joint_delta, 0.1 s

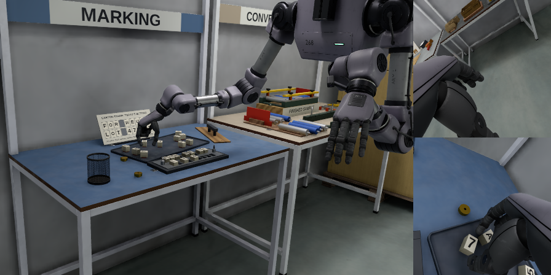R joints 1 28 85 7 -56 37, 475 -515 68, -1 0 -100, 85 -53 -1, 21, tips 15 22 124, 23 71 126, 5 44 74, -11 40 66, -27 37 59. L joints -4 7 139 -9 -101 23, 380 330 260, 1 0 -100, -91 -42 -1, 96, tips 15 12 123, 26 -105 124, 5 -106 125, -16 -106 122, -40 -102 103. Torso joints 509. Base. Camera 1109 854 501, -54 -80 -26, -83 55 5

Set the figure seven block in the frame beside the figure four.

R520501446532551443501t500500500i500499500m500500500r500500500l500500500 L500500500500500500500t500500500m500500500 B500500500
